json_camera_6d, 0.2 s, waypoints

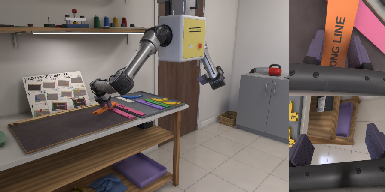R 505 -129 1941, -80 49 35, 50 20 84, 94. L -260 65 1478, 23 77 59, 93 0 -36, 43. Base. Camera 513, -1 -97 -26
{"right": {"position": [0.505, -0.129, 1.941], "rotation": [-0.343, -0.848, 0.404, 0.497, 0.201, 0.844], "gripper": 0.094}, "left": {"position": [-0.260, 0.065, 1.478], "rotation": [0.281, -0.638, 0.717, 0.931, 0.001, -0.364], "gripper": 0.043}, "base": [0.000, 0.000, 0.000]}

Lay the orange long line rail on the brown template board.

{"right": {"position": [0.505, -0.129, 1.941], "rotation": [-0.343, -0.848, 0.405, 0.498, 0.201, 0.843], "gripper": 0.094}, "left": {"position": [-0.249, 0.080, 1.419], "rotation": [0.437, -0.614, 0.657, 0.843, 0.025, -0.538], "gripper": 0.034}, "base": [0.000, 0.000, 0.000]}
